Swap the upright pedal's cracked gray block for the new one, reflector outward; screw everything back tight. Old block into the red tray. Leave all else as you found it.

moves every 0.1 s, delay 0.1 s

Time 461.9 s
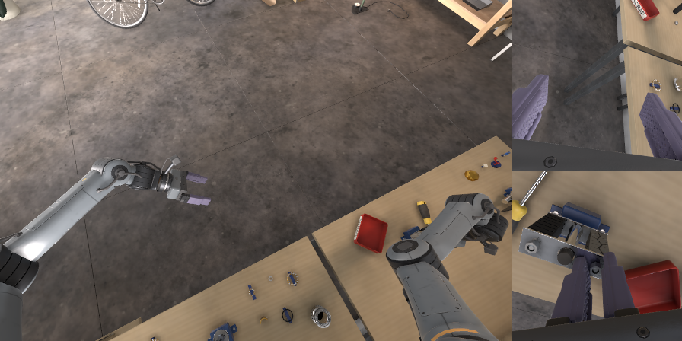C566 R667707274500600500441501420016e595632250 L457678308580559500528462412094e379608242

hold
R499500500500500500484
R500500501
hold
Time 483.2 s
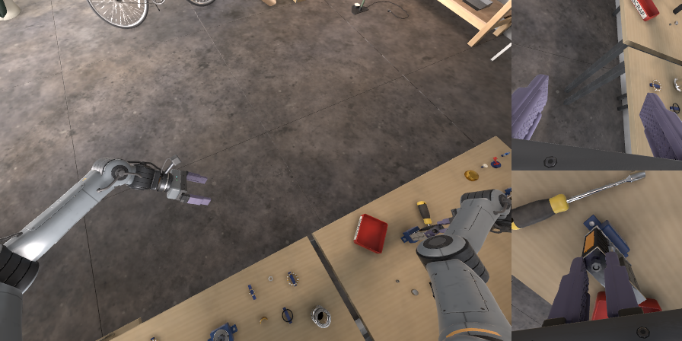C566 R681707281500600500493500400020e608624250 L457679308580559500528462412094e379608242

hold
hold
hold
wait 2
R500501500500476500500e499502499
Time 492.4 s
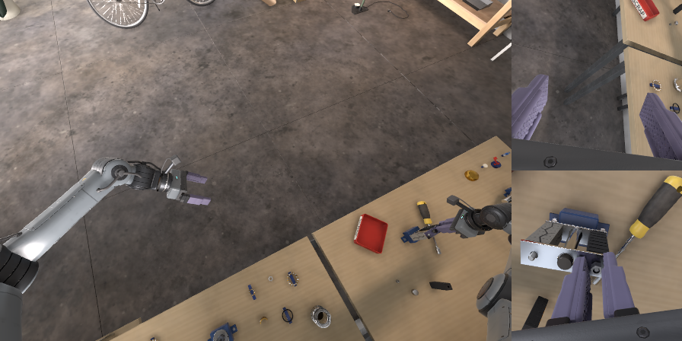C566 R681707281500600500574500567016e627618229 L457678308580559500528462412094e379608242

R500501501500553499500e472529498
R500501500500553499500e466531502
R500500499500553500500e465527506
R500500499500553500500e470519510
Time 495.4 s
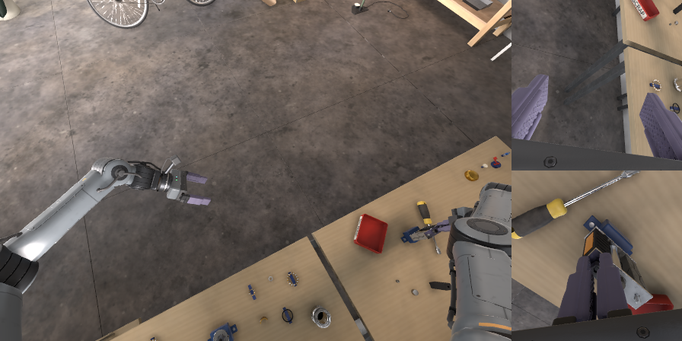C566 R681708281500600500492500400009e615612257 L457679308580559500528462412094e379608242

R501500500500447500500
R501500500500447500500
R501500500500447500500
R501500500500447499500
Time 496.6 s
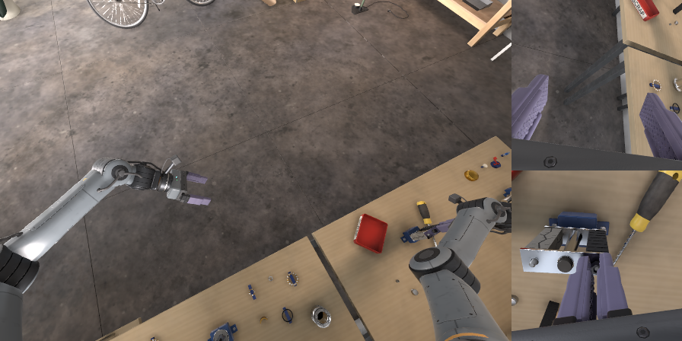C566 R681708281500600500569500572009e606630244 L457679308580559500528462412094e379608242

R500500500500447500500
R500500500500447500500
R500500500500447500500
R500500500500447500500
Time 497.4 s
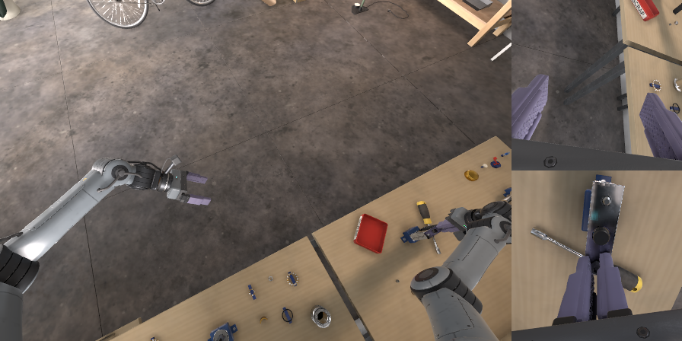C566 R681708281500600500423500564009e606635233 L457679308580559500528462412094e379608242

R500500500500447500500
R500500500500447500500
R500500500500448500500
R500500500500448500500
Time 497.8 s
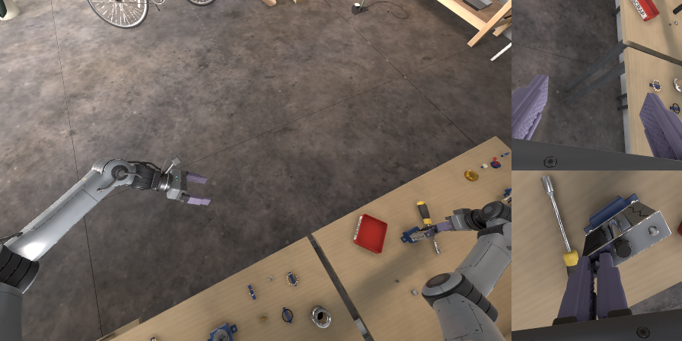C566 R681708281500600500401500487009e611633230 L457679308580559500528462412094e379608242

R500500500500447500500
R500500500500447500500
R500500500500448500500
R500500501500447500500
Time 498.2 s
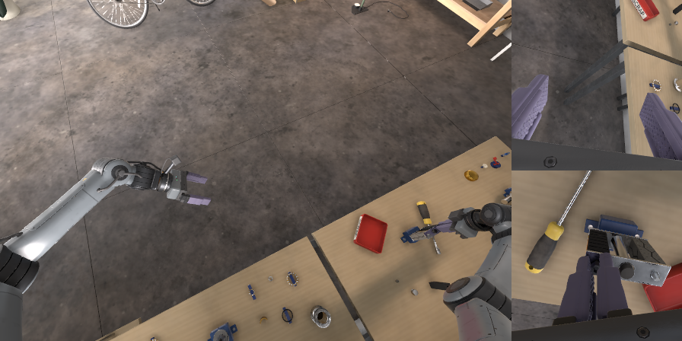C566 R681707281500600500442500419009e618627228 L457679308580559500528462412094e379608242

R500500501500447500500
R500500501500448500500
R500500501500448500500
R500500501500447500500e508490502
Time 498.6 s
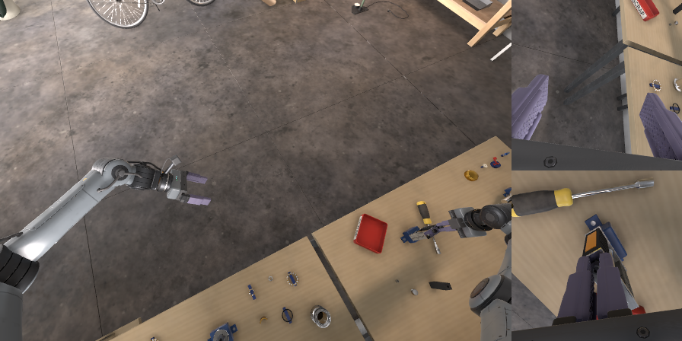C566 R681707281500600500519500402009e626620229 L457679308580559500528462412094e379608242

R500500501501447500500
R500500501501447500500
R500500501500447500500
R500500501500447500500
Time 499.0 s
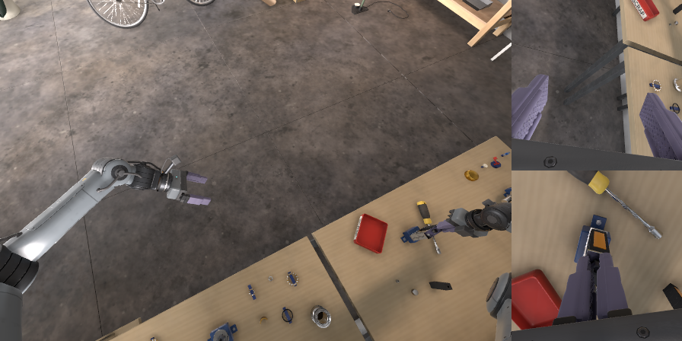C566 R681707281500600500585500447009e629615230 L457679308580559500528462412094e379608242

R500500501500450500500
R500500501500462500500
R500500501501474500500
R500500501501479500500
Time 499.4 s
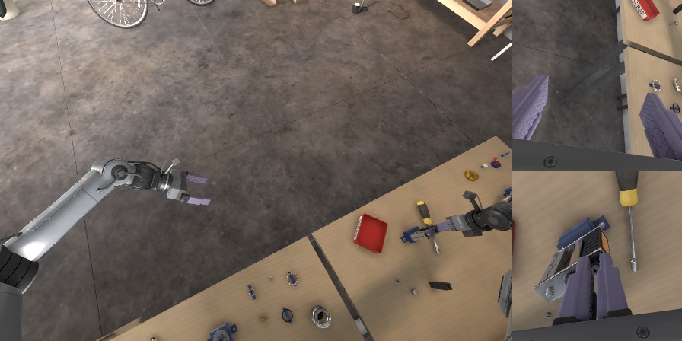C566 R681707281500600500599500511009e631611232 L457679308580559500528462412094e379608242

R500500502500480500500e502493504
R500500502500481500500
R500500502500481500500
R500500502501480499500
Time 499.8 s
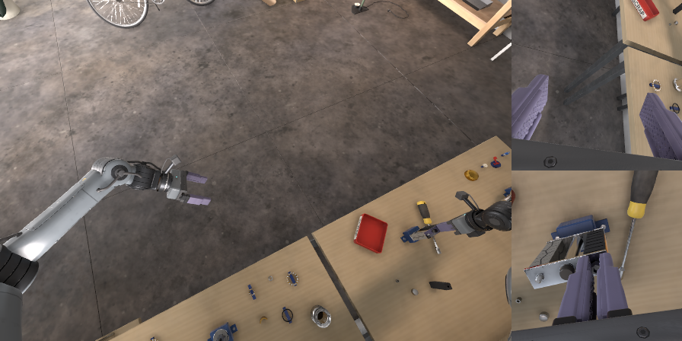C566 R681707281500600500591500541009e632608235 L457678308580559500528462412094e378608242

R500500502501480499500
R500500502500480500500
R500499502500480500500
R500500502500484500510
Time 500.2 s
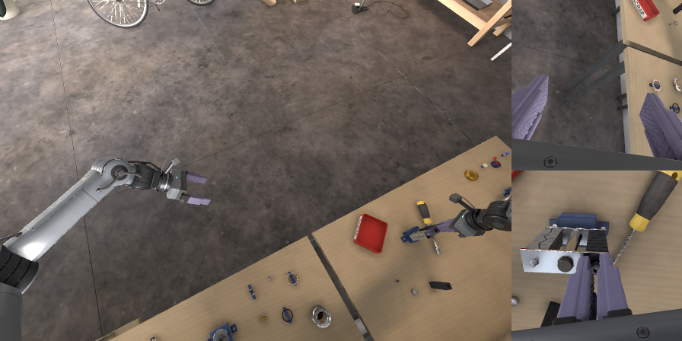C566 R681707281500600500574500567009e635602237 L457678308580559500528462412094e379608242

R499500501500492500507
hold
hold
hold
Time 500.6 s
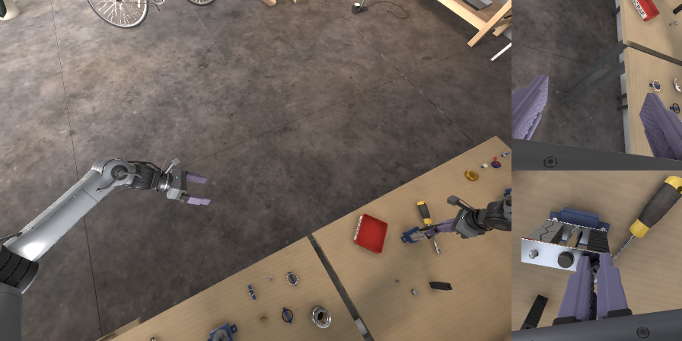C566 R681707281500600500566500575014e636599237 L457678308580559500528462412094e378608242

hold
hold
hold
R501500500500524500500
R501500500500547500500
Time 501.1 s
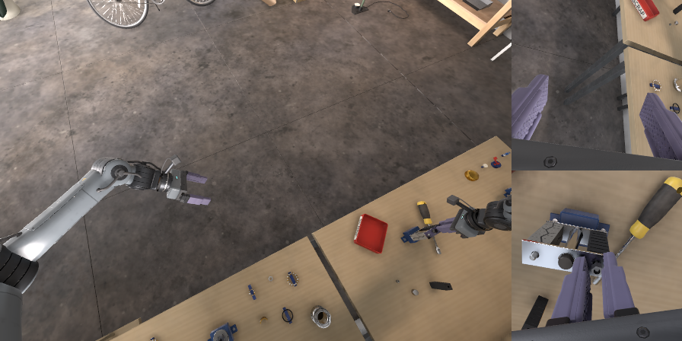C566 R681707281500600500570500571016e636599237 L457678308580559500528462412094e379608242

R499500500500554500500
R500500500500554500500
R500500500500554500500
R499500500500554500500
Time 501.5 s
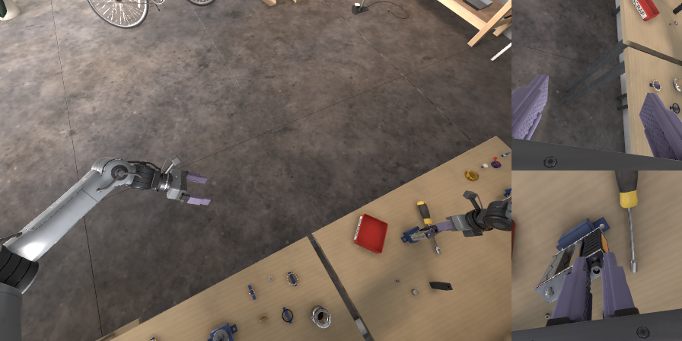C566 R681707281500600500600500497016e635601237 L457678308580559500528462412094e379608242

R500500500500554500500
R501500500500554500500
R500500500500555500500
R500500500500555500500
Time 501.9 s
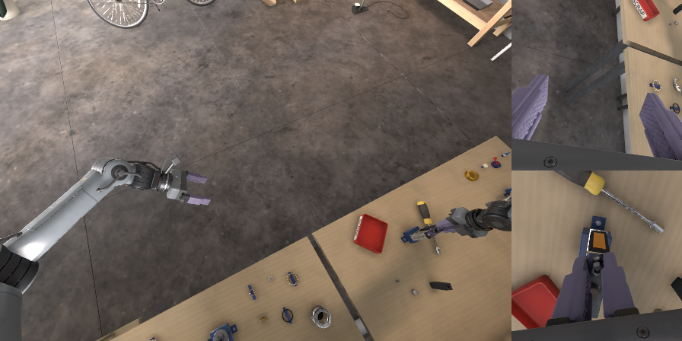C566 R681707281500600500565500424016e634603236 L457678308580559500528462412094e379608242

R500500500500554500500
R500500500500554500500
R500501500500554500500
R500501500500554500500
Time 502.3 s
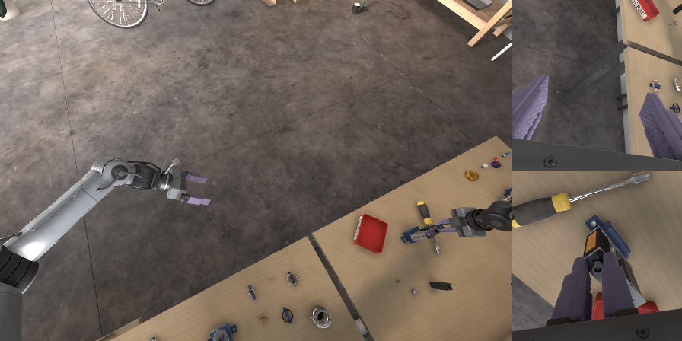C566 R681707281500600500486500401016e634605235 L457678308580559500528462412094e379608242

R500500500500555500500
R500499500500555501500
R500500500500554501500
R500500500500554500500
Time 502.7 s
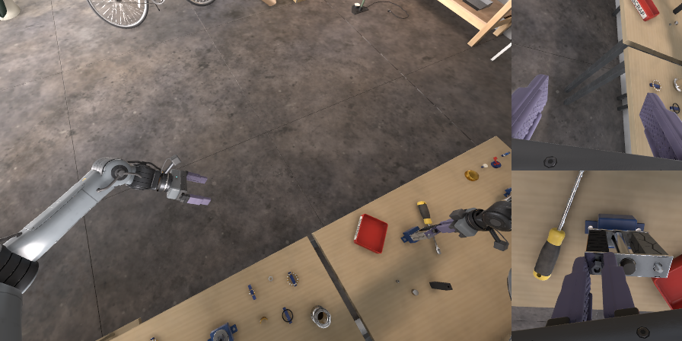C566 R681707281500600500417500444016e633607235 L457678308580559500528462412094e379608242

R500500499500554500500
R500500500500554500500
R500500501500554500500
R500500500500554500500
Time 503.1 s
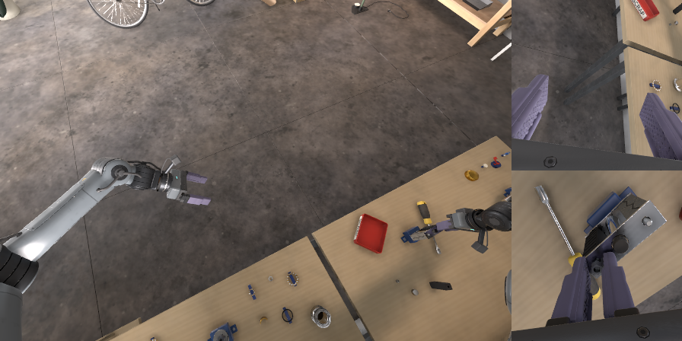C566 R681707281500600500403500524016e632609233 L457678308580559500528462412094e379608242

R500500499500555500500
R500500500500555500500
R500501500500554501500
R500500500500554500500
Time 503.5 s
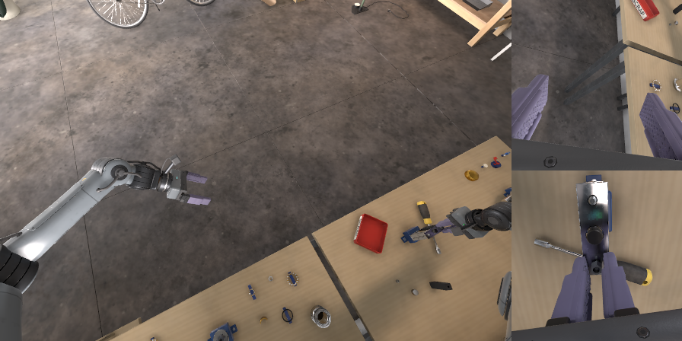C566 R681707281500600500453500588016e631612231 L457678308580559500528462412094e379608242

R499500501500554500500
R500500500500554500500
R500500500500554500500
R500500500500554500500e490513496
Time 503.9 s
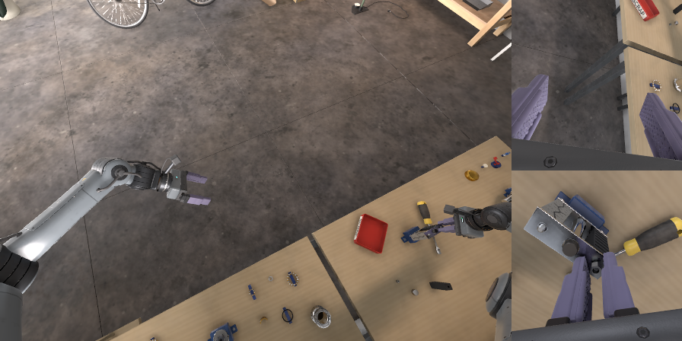C566 R681707281500600500534500594016e629615230 L457678308580559500528462412094e379608242

R500501500500554500500
R500501501500554500500e483520497
R501500501500554500500e473529498
R500500499500554500500e465532501
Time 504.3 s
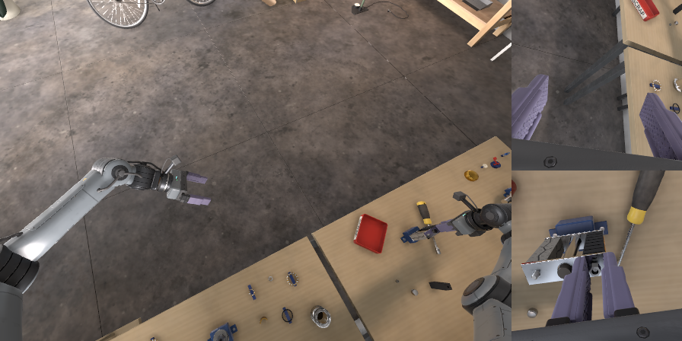C566 R682707281500600500593500538016e624622229 L457679308580559500528462412094e379608242

R500501499500555499500e464528505
R500500500499554499500e469520509
R500500501500553500500e477512513
R500499502500554499500e484505516
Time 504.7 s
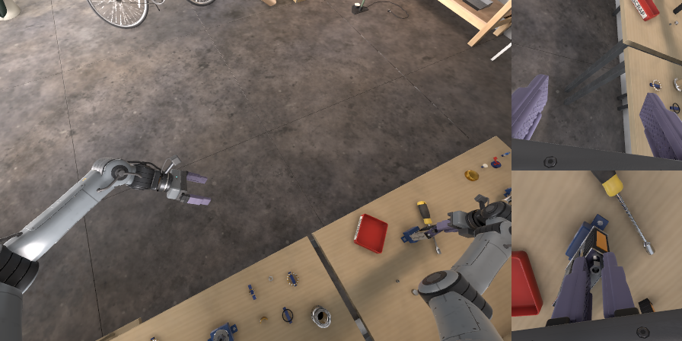C566 R681707281499600500590501456016e609633231 L457679308580559500528462412094e379608242

R501499501499554499500e491498520
R501499501499550499500e497491523
R501499501499530499500
R501499501498510499500
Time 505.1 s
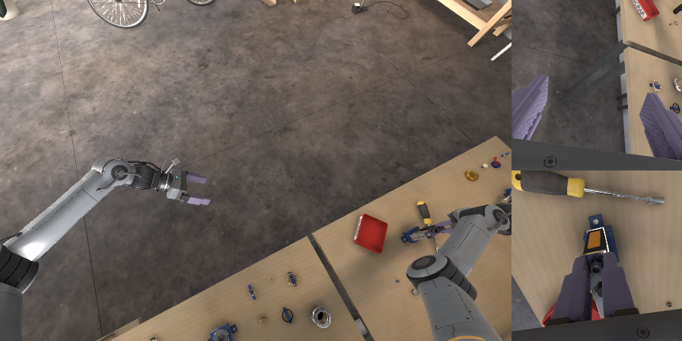C566 R681707281499600501534502406016e605633239 L457678308580559500528462412094e379608242

hold
R502499500500499499484
hold
hold
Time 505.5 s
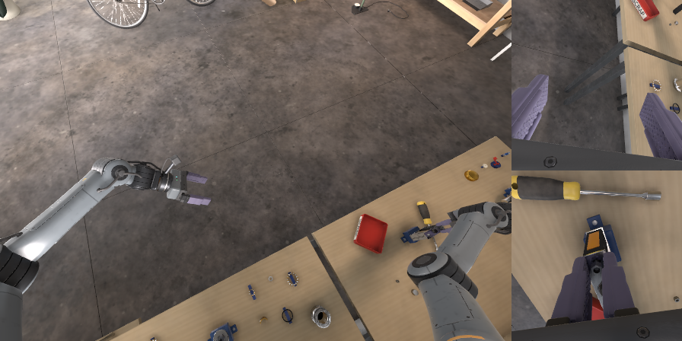C566 R681707281500600500531500405016e605632241 L457679308580559500528462412094e379608242

hold
hold
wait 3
R500500500500478500500e500499502
R500500500500456499500
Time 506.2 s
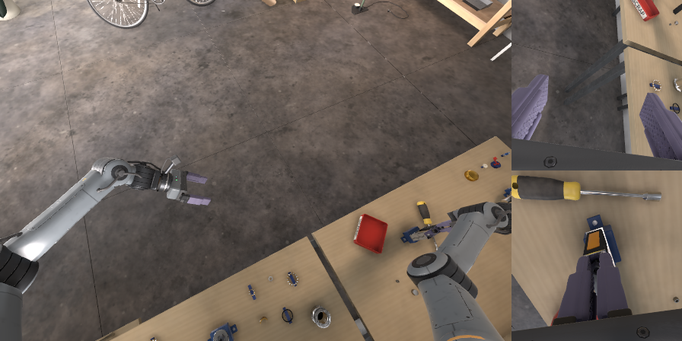C566 R681707281500600500531500405009e605632240 L457679308580559500528462412094e379608242

R500500500500449499500
R501500500500448500500
R500500500500448500500
R500500500500448500500
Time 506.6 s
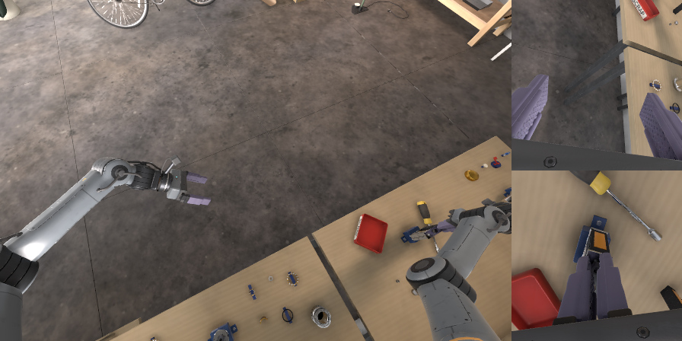C566 R681707281500600500587500450009e605634237 L457679308580559500528462412094e379608242

R500500500500448500500
R500500500500449500500
R501500500500449500500
R500500500500448499500
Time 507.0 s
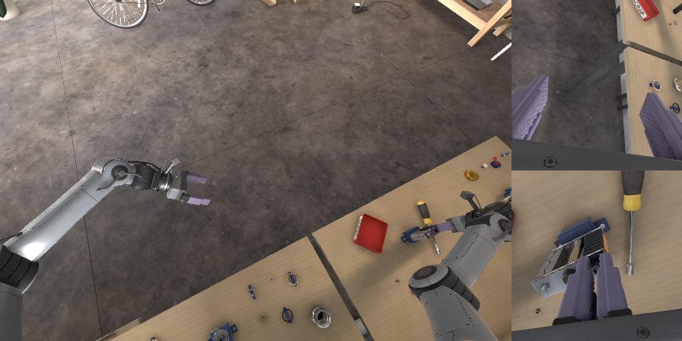C566 R681707281500600500596500527009e606635234 L457679308580559500528462412094e379608242

R500500500500448499500
R500500500500448500500e513493493
R500500500500449500500
R500500500500449500500
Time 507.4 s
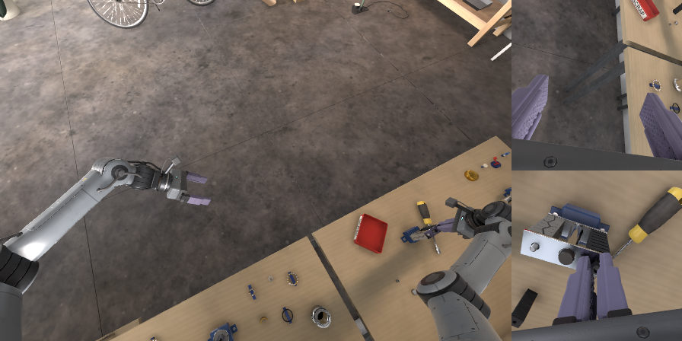C566 R681707281500600500547500588009e610633230 L457679308580559500528462412094e379608242

R500500501500448500500
R500500501500448500500
R500500501500449499500
R500500501500449499500
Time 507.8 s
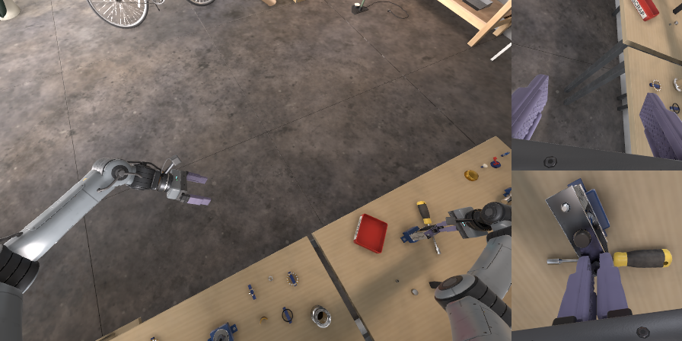C566 R681707281500600500470500595009e617629229 L457679308580559500528462412094e379608242

R500500501500448500500
R500500501500448500500
R500500501500449500500
R500500501500449500500
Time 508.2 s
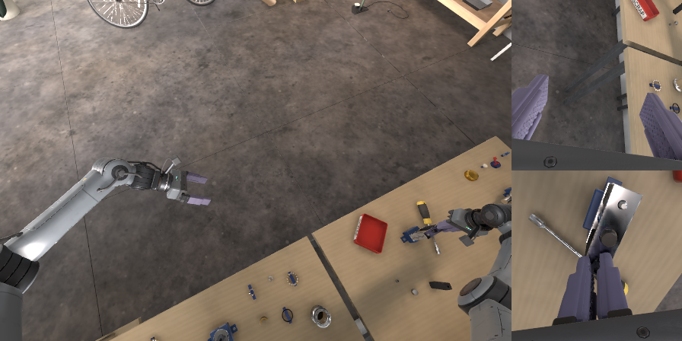C566 R681707281500600500411500545009e623623228 L457679308580559500528462412094e379608242

R500500501500449500500
R500500501500448500500
R500500501500448500500
R500500501500449500500
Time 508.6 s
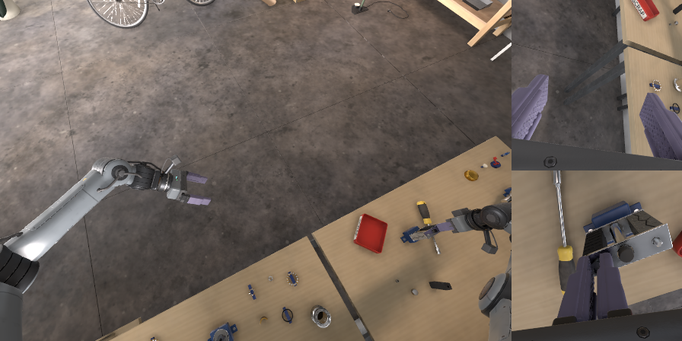C566 R681707281500600500405500468009e628616230 L457679308580559500528462412094e379608242

R500500501501449500500
R500500501501448500500
R500500501500449500500
R500500501500449500500
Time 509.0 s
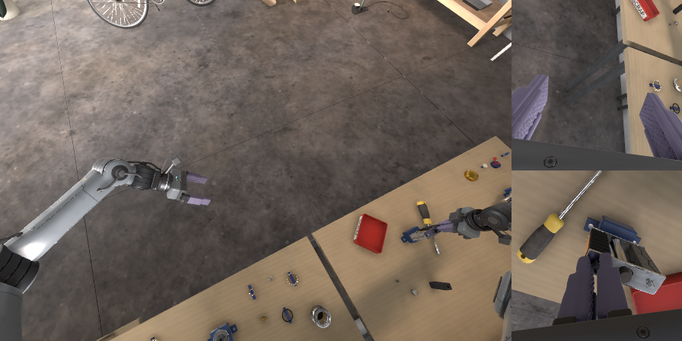C566 R681707281500600500457500410009e631612231 L457679308580559500528462412094e379608242

R500500501500448500500
R500500501500448499500
R500499501501448500500e502499498
R500499501501449500500
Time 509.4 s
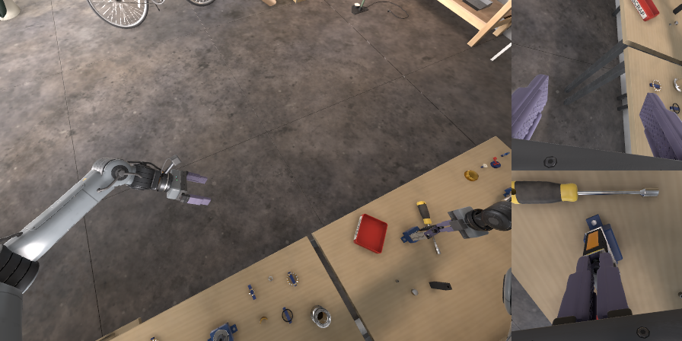C566 R681707281500600500534500406009e632609233 L457679308580559500528462412094e379608242

R500498501500449500500
R500497501500448500500
R500497501500448500500
R500498500500452500500
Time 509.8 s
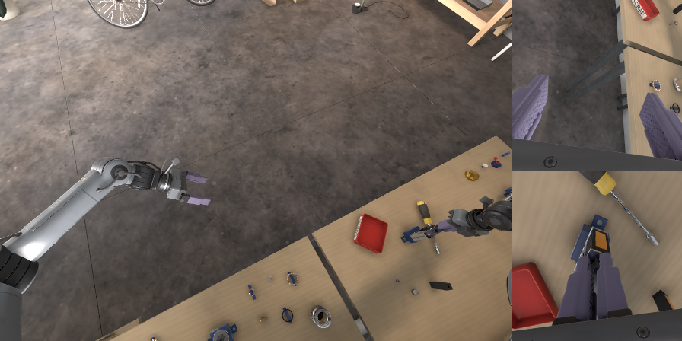C566 R681706281500600500591500459009e633607234 L457678308580559500528462412094e378608242

R500499500500471500500
R500500500500490500500
hold
hold
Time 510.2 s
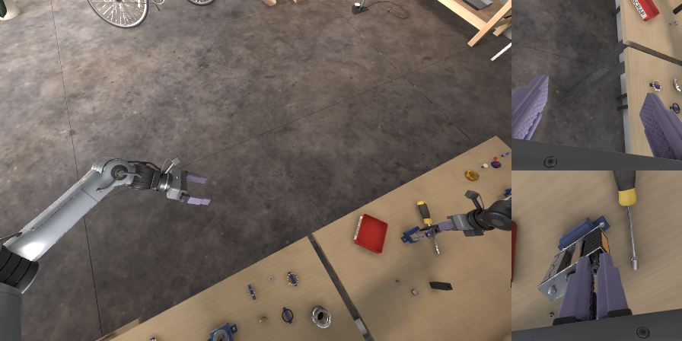C566 R681706281500600500600500504009e634606234 L457678308580559500528462412094e379608242

R495495495500510500500
R490491490500520500500
R484494482500524500500e511497458
R476499477501525500500e513492454
